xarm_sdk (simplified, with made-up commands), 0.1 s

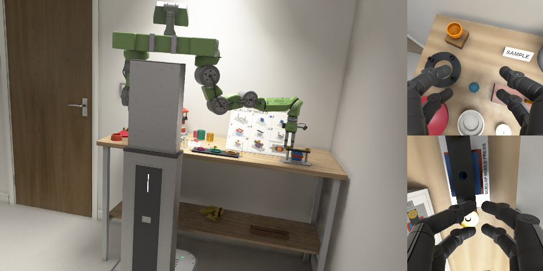R 342 -677 101, -1 0 -100, -100 5 1, 7, tips 21 -7 142, 18 16 146, -18 16 147, -18 -7 144. L 566 330 150, 52 15 -84, 24 -97 -3, 64, tips 18 40 147, 18 -40 146, -18 -40 146, -18 40 147. Base. Camera -1554 -537 544, 96 19 -22, 21 -97 8
right.set_servo_cartesian([342.3, -676.8, 101.2, 179.4, 0.1, -93.0])
right.set_gripper_position(48)
right.move_thumb(20.6, -6.6, 142.4)
right.move_index(18.4, 16.5, 146.3)
right.move_middle(-18.4, 16.3, 146.6)
right.move_ring(-18.4, -6.9, 143.5)
left.set_servo_cartesian([566.0, 329.6, 150.2, -178.0, -32.7, 12.6])
left.set_gripper_position(434)
left.move_thumb(18.4, 40.2, 146.5)
left.move_index(18.4, -40.2, 146.3)
left.move_middle(-18.4, -40.0, 146.3)
left.move_ring(-18.4, 39.9, 146.5)
base.move(0.0, 0.0, 0.0)

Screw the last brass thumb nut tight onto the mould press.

right.set_servo_cartesian([349.8, -678.3, 109.1, 180.0, 0.0, -92.6])
right.set_gripper_position(218)
right.move_thumb(18.6, -28.4, 147.3)
right.move_index(18.4, 20.3, 146.7)
right.move_middle(-18.4, 19.4, 147.0)
right.move_ring(-18.4, -26.7, 147.5)
left.set_servo_cartesian([566.8, 329.6, 149.7, -178.1, -32.6, 12.6])
left.set_gripper_position(436)
left.move_thumb(18.4, 40.4, 146.5)
left.move_index(18.4, -40.2, 146.2)
left.move_middle(-18.4, -39.7, 146.3)
left.move_ring(-18.4, 40.2, 146.6)
